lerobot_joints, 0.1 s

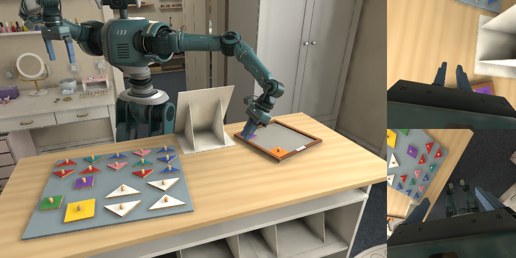R joints 119 10 -91 83 -62 97 -105, 416 18 405, 0 0 -100, 0 -100 0, 110. L joints 86 110 -119 59 -42 74 -115, 159 685 103, 32 -36 -88, -75 -67 1, 23. Torso joints 483. Base. Camera 1074 1006 613, -76 -47 -45, -51 86 -4
{"right_j1.pos": 118.8, "right_j2.pos": 10.1, "right_j3.pos": -91.0, "right_j4.pos": 83.3, "right_j5.pos": -62.2, "right_j6.pos": 97.1, "right_j7.pos": -105.3, "right_grip.pos": 100, "left_j1.pos": 86.3, "left_j2.pos": 110.4, "left_j3.pos": -119.1, "left_j4.pos": 59.2, "left_j5.pos": -41.5, "left_j6.pos": 73.7, "left_j7.pos": -115.4, "left_grip.pos": 21, "t1.pos": 482.6, "forward.pos": 0.0, "left.pos": 0.0, "turn_left.pos": 0.0}

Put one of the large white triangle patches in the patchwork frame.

{"right_j1.pos": 118.8, "right_j2.pos": 10.1, "right_j3.pos": -91.0, "right_j4.pos": 83.2, "right_j5.pos": -62.2, "right_j6.pos": 97.1, "right_j7.pos": -105.4, "right_grip.pos": 100, "left_j1.pos": 83.7, "left_j2.pos": 106.7, "left_j3.pos": -114.5, "left_j4.pos": 63.7, "left_j5.pos": -43.2, "left_j6.pos": 69.6, "left_j7.pos": -107.0, "left_grip.pos": 21, "t1.pos": 482.6, "forward.pos": -0.2, "left.pos": -0.1, "turn_left.pos": 0.0}
